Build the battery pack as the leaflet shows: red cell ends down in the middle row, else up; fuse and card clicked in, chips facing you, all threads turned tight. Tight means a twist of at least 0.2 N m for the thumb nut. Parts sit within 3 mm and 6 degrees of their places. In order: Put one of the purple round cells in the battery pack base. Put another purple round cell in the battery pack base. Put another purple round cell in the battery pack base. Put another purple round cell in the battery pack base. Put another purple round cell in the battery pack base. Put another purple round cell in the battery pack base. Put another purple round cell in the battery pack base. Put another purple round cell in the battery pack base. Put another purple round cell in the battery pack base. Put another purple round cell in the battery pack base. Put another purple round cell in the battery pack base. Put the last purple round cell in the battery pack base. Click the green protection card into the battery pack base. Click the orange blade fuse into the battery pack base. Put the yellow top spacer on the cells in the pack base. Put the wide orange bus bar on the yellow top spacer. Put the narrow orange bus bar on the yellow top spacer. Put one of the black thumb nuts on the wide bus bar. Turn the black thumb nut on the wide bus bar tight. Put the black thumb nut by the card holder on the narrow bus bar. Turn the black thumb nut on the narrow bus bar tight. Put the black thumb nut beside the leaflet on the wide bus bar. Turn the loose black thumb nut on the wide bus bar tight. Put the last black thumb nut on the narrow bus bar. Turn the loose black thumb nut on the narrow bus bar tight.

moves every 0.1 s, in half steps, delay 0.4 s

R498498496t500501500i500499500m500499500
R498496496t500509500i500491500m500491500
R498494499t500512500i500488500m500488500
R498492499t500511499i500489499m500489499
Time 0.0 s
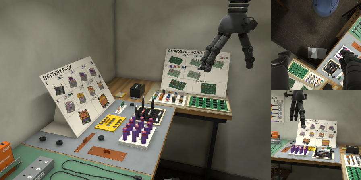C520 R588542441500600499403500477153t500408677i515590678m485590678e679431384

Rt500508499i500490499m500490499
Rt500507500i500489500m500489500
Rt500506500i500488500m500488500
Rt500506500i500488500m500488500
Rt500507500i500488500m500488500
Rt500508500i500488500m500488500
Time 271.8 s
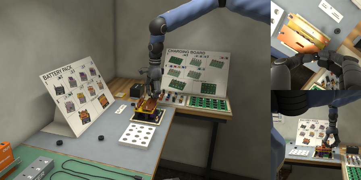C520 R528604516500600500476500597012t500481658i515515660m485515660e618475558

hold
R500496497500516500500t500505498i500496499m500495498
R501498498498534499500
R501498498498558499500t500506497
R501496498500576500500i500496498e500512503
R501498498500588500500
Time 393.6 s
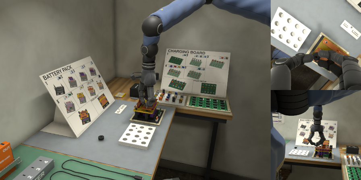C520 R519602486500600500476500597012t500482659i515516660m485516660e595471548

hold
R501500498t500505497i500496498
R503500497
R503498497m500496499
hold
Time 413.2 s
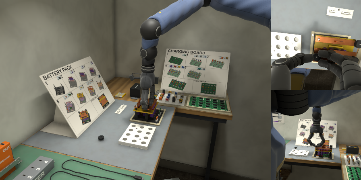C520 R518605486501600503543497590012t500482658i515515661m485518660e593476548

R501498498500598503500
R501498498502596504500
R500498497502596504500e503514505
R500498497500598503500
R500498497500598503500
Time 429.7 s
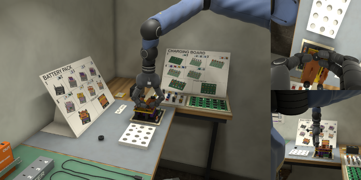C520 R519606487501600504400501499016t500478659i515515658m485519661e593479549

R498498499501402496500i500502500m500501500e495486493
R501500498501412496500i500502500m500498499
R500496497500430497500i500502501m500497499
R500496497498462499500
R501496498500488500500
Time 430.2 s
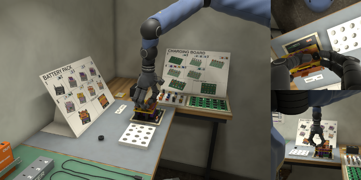C520 R519606487501600504447504415020t500478659i515518659m485524662e592474547

R501498498t500501500
hold
Rt500505500i500495500m500494499
R503496497500508500500t500505500e500500500
R503496497500520500500m500494500e502500501
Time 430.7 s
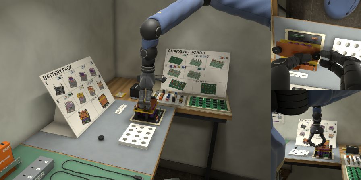C520 R519606487501600504477504403020t500478659i515519660m485521661e592473547

R503498497500538503500t500499500i500500499m500495500
R501498496500556503500i500500499m500495500
R503498497500570503500t500501498i500498499m500499499e502514504
R503498497500580503500t500504498i500497499m500499498
R503498497502584504500t500506497i500495498m500497497
R503498497502586504500e502518507
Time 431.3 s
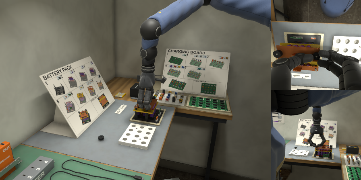C520 R519605487501600504458504410013t500481659i515517660m485514661e593474547

R503498497500584503500t500506497m500495497
R501498496500584503500e503514505
R501498496500584503500
R501498496502582504500t500505498i500496499e503512505
R501498496502580504500
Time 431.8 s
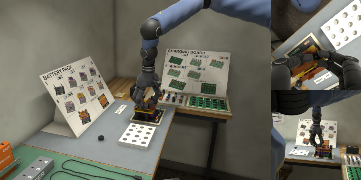C520 R519606487501600504407503463013t500481659i515516660m485515661e593478549

R501498496500568503500t500506498m500493497
R501498498500540503500t500506497m500491496
Rt500506497
R501498498500502500500
hold
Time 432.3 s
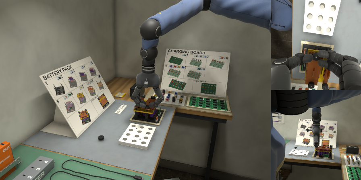C520 R519606486501600504407500536013t500481659i515513659m485518661e593481549

hold
hold
hold
hold
hold
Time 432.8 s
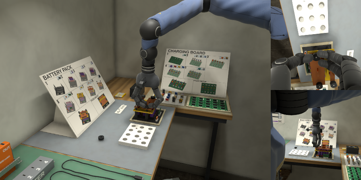C520 R519606486501600504411499546011t500481659i515512659m485518661e593481549

R503498500500492500500t500503498m500494497
R504498501500482500500t500501500m500499500
R506498502500464500500t500499500i500501500m500501500
R504498501498448499500t500497500i500503500m500503500
R503500503500448497500t500496500i500503500m500504500e504494501
R503500503501452498500t500497500
R503500500501446498500t500499500
R503500500500440497500i500501500
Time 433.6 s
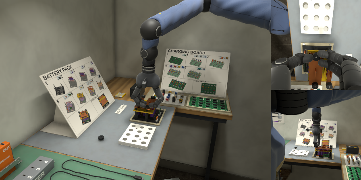C520 R519605486501600504404500529013t500481659i515514659m485518661e594481550

R501498498498458499500
Re502498501
Ri500499500
hold
Rt500505500i500497501m500494499
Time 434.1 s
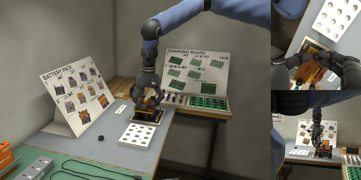C520 R519606487501600504402502479020t500477659i515518659m485521661e594480550

Rt500506500i500496501m500493499
Ri500499501
Rt500499499i500501499m500494499
Rt500500499i500498499m500499499
Rt500505496i500494497m500495497
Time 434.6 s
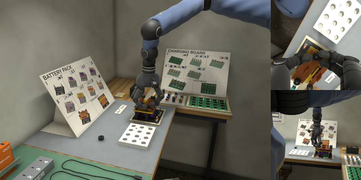C520 R519606487501600503402501478014t500481659i515516660m485517661e594479549

Rt500510495i500491497m500493496
Ri500491496m500492496
hold
Rt500509495i500490495
Rm500491495
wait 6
R503498497500508500500
R503498497500516500500
R503498497502526501500i500489495
R503498497502534501500t500511495i500488494m500489494
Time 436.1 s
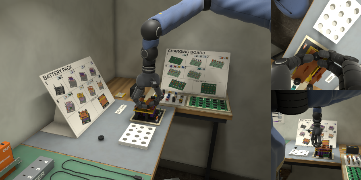C520 R519606487501600503402501478012t500482658i515516660m485515661e594479550

R503498497502538501500t500512494i500487493m500488493e502504501
R501498498500538503500
R501498498499530502500
R501498498500520500500
R501498498502514501500
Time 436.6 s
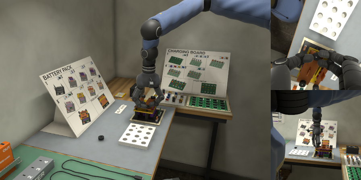C520 R519606487501600504400501502012t500482658i515516660m485516661e594480550

R503498497502514501500
R501496498500498500500
hold
hold
hold
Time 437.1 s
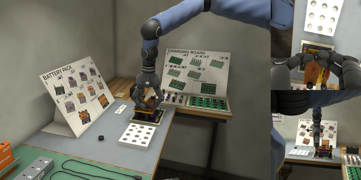C520 R519606487501600504402500520012t500482658i515516661m485516661e594481550

hold
Rt500509496i500490495m500490495
Rt500503498i500497498m500497498
Rt500499500i500501500m500501500
Rt500498500i500502500m500502500
Rt500496500i500504500m500504500
Rt500495500i500505500m500505500
R501498496i500505499m500506499
hold
Ri500502500
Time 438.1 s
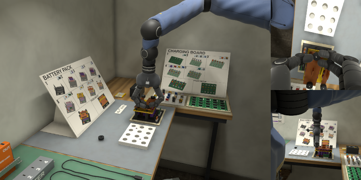C520 R519606487501600503401500517014t500480658i515517661m485517661e594481550

Rm500501500
hold
hold
hold
hold
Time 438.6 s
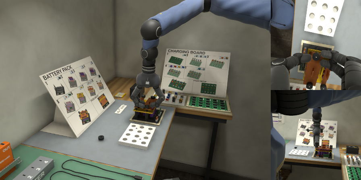C520 R519606487501600503401500517025t500476658i515523660m485523660e594481550

R501494498
R498484496500496500500
R492474491500488500500
R480476481500470500500
R468484470500454500500e467484477
R460496464500446500500
R460504464500442500500
R460510464500440500500
R459508465500442500500e456496471
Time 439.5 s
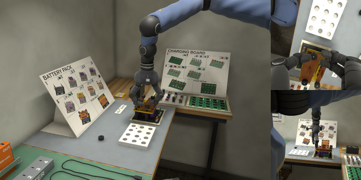C520 R515602483500600503400500496025t500476658i515523660m485523660e591478547

R460508464500442500500e458494470
R458508463499442502500e461500472
R458510463499440502500e461504472
R457508464500440500500e459498468
R459510465500440500500e457498464
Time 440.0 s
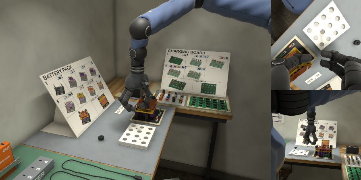C520 R504604475500600502416501445025t500476658i515523660m485523660e578476539

R459508465500442500500e460502467
R460508464500442500500e460500464
R460510464500442500500e458498460
R458510463499442502500e461500462
R458510463499440502500e461500459
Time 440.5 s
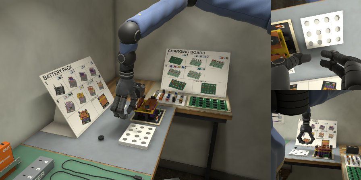C520 R492608465499600501458501409025t500476658i515523660m485523660e567475529

R460510464502440501500
R459508465502442501500
R458508463500442500500
R460510464500442500500e460498448
R462510468500446500500
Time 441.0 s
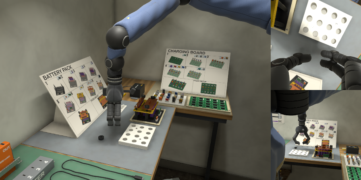C520 R481611456500600500511500401025t500476658i515523660m485523660e556473517

R466506472502452501500e471510466
R478504479502466501500e479526482
R486502486502480501500e488528495
R494498492499490502500
hold
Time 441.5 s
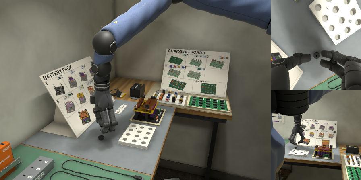C520 R471614448501600500555500417025t500476658i515523660m485523660e548472506

hold
hold
hold
hold
hold
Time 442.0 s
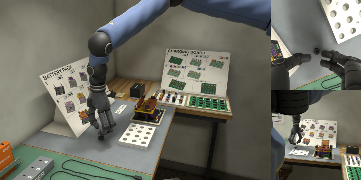C520 R468615446500600500566500425025t500476658i515523660m485523660e545476504

R503510500
R504520501
R503530500
R501532498
R503526497
R503516497
R503506497
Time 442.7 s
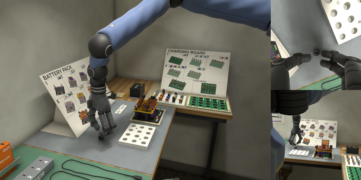C520 R468617446500600500566500425025t500476658i515523660m485523660e545477505

R501500498
hold
hold
Rt500504501i500496500m500496500
Rt500505501i500495500m500495500
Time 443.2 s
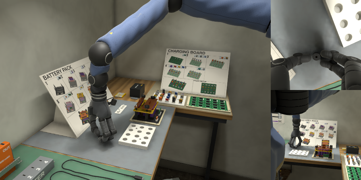C520 R469624447500600500566500425025t500476658i515523660m485523660e544482505

Rt500505500i500495500m500495500
Rt500504500i500495500m500495500
Rt500503500i500495500m500495500
Rt500498500i500500499m500495500
Ri500500499m500494499
Rm500494499
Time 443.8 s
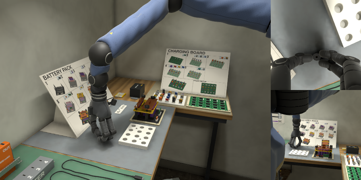C520 R468624447500600500566500425015t500481659i515518660m485518660e544482505

Rm500494500
Rm500495500
Rt500502499i500499499m500500499
Rt500504498i500498499m500500498
hold
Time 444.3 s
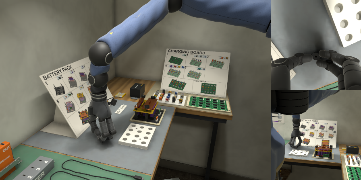C520 R468624447500600500566500425013t500479659i515517660m485511660e544482505

Rt500503499i500497499m500499500
hold
Rt500503499i500496498m500498499
hold
Rt500504499i500495498
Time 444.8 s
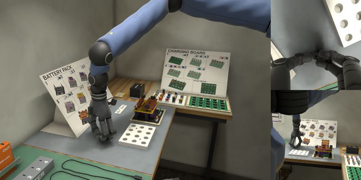C520 R468624447500600500566500425012t500480658i515518660m485510659e544482505

R501496498m500498499
R504488501501494498500
R509478505501486498500
R517474514500470500500
R526476525500454500500e522486526
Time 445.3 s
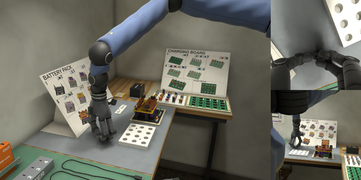C520 R468624447500600500566500425011t500480659i515518660m485510659e544482505

R531478531500446500500e529494537
R534480534500442500500m500497499e529490534
R533480533500442500500t500505497i500494497e529494534
R531478531501442498500e530504538
R531480531501442498500e530494533
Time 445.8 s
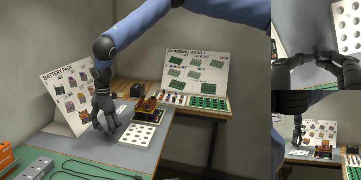C520 R473618452500600500586500450011t500480659i515518660m485510659e549477510

R533480533500440500500
R533478533502442501500e532488530
R536480532503442500500e535504537
R533480533501442498500
R530478533501442498500
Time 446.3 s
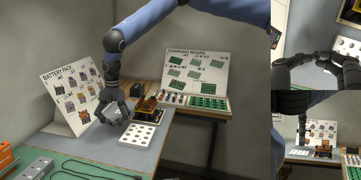C520 R482613461500600500600500502011t500480659i515518660m485510660e557473519

R531478531501442498500e534496531
R534480531501442498500e537508536
R534480534501442498500e537498531
R533478533500440500500
R531478531500440500500e540498531
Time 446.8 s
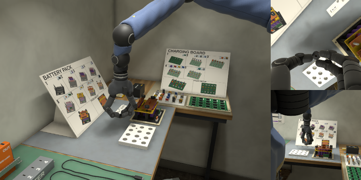C520 R489609470500600501587500549011t500480659i515518660m485510660e565470526

R534480531501442498500e540514536
R533480533501442498500
R533480533501442498500
R531480531501442498500
R531480531501442498500e542510530
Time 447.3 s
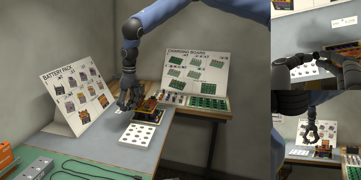C520 R499604480500600500544500590011t500480659i515518660m485510660e578470537

R530482530500446500500e543522533
R528490526500454500500e535512524
R517500517501468498500
R509508508501482498500
R504508501t500504498
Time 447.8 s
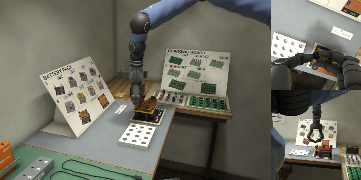C520 R507599489500600500492500600011t500480659i515518660m485510660e590470544

Ri500495497m500498499
hold
hold
hold
hold
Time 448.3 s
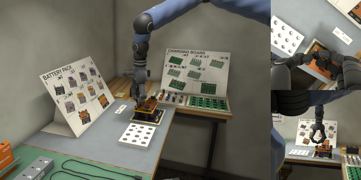C520 R509601492500600500476500597011t500480659i515518660m485510660e592470546

hold
R500498497
R497498495
R494498495
R494498495
R495498496
R495498496
R497500497
R498500496
